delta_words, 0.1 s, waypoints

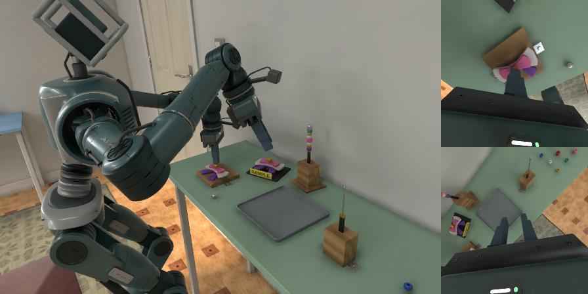R 84 281 662, 42 91 -4, -9 0 -100, 28. L -57 487 1015, 0 100 1, -27 1 -96, 0. Base. Camera 1337, -3 39 92, 100 8 0

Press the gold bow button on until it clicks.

R left 1 up 1 away 1 tipaway 0 L down 5 tipleft 1 open 1 B500500500
